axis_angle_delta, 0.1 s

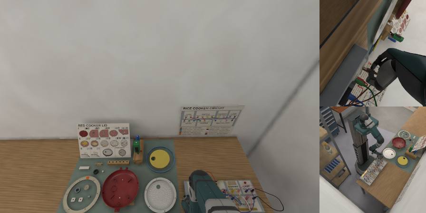R 376 3 57, 81 -51 -30, 53 85 0, 1, tips 18 34 107, 19 55 109, 7 46 62. Base. Camera 23 182 1150, 74 8 -66, 10 -99 0

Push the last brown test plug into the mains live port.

position: -0.3 0.0 -0.1; rotation: 0.33 0.16 0.93 0.2; gripper: 0.0; thumb: 0.2 2.3 -1.6; index: 0.4 -2.0 -1.5; middle: 0.0 0.0 0.0
base: 0.0 0.0 0.0
